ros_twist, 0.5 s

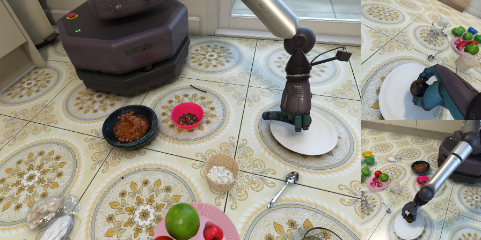R 698 331 62, 7 30 -95, 68 -71 -17, 40, tips 15 18 124, 24 73 125, 6 73 126, -10 42 56, -21 41 52. Camera 958 -174 592, -63 25 -73, 45 89 -9

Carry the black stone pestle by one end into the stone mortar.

twist: {linear: {x: -0.008, y: -0.015, z: 0.099}, angular: {x: 0.00, y: 0.00, z: 0.00}}
gripper: {position: 0.025}
thumb: {thumb_x: 0.001, thumb_y: 0.012, thumb_z: -0.008}
index: {index_x: -0.001, index_y: -0.008, index_z: -0.004}
middle: {middle_x: 0.000, middle_y: -0.007, middle_z: -0.005}
ring: {ring_x: 0.001, ring_y: 0.003, ring_z: -0.001}
little: {little_x: 0.000, little_y: 0.000, little_z: 0.000}
